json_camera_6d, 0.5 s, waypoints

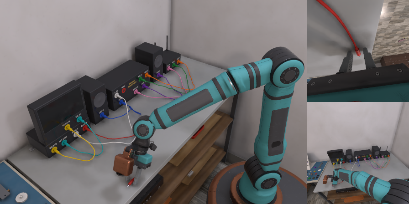R -87 312 1147, -24 95 19, 86 30 -42, 29. Camera 955, -2 -80 -60
{"arm": {"position": [-0.087, 0.312, 1.147], "rotation": [0.457, -0.057, 0.888, 0.856, 0.299, -0.422], "gripper": 0.029}}

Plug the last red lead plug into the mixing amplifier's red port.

{"arm": {"position": [-0.087, 0.312, 1.148], "rotation": [0.457, -0.057, 0.888, 0.856, 0.299, -0.422], "gripper": 0.000}}
